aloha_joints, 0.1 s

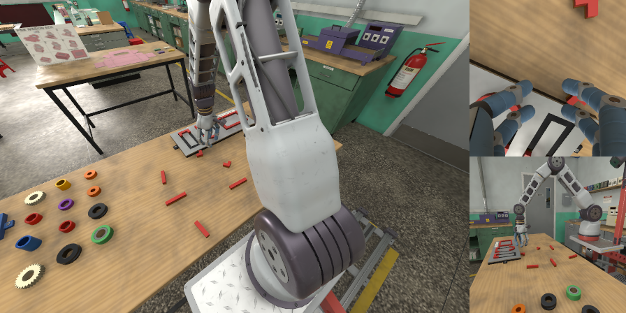R joints 11 36 109 0 34 -130, 801 -100 64, 1 -1 -100, -49 87 -1, 35, tips 18 -26 147, 18 25 146, -18 25 146, -18 -25 147. Torso joints 424. Base. Head -36 47. Camera 270 143 574, 55 -40 -74, -59 -81 0
[0.187, 0.637, 1.895, -0.007, 0.601, -2.261, 0.28, 0.018, -0.026, 0.147, 0.018, 0.025, 0.146, -0.018, 0.025, 0.146, -0.018, -0.025, 0.147, 0.424, 0.000, 0.000, 0.000, -0.629, 0.826]

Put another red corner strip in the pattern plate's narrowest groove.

[0.201, 0.558, 2.082, 0.017, 0.496, -2.366, 0.28, 0.018, -0.026, 0.147, 0.018, 0.026, 0.146, -0.018, 0.025, 0.146, -0.018, -0.025, 0.147, 0.424, 0.000, 0.000, 0.000, -0.627, 0.826]
